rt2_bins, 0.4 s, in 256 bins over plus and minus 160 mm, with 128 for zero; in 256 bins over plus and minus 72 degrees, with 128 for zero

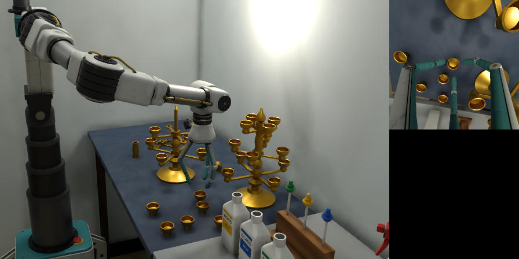R 464 -450 72, 0 0 -100, 97 -23 0, 54, tips 0 -33 199, 29 17 199, -29 17 200. Base. Camera -6 -1597 719, 34 87 -35, 93 -35 2

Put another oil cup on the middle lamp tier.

0 128 127 126 128 128 129 176 128 128 128 128 128 128 128 128 128 128 128 128
